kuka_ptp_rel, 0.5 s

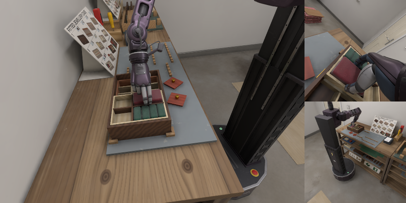R joints 89 11 -138 69 -14 22 102, 530 24 960, 0 0 -100, 18 98 0, 56, tips 12 5 104, 20 74 105, 5 75 105, -8 35 49, -18 34 45. Torso joints 828. Base. Camera 600 443 1319, -15 -72 -68, -96 27 -7

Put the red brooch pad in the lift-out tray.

GRIP(63.9)
SET_thumb({thumb_x -1.4, thumb_y -11.7, thumb_z 0.0})
SET_index({index_x -0.2, index_y 8.1, index_z -0.2})
SET_middle({middle_x 0.0, middle_y 8.8, middle_z 0.2})
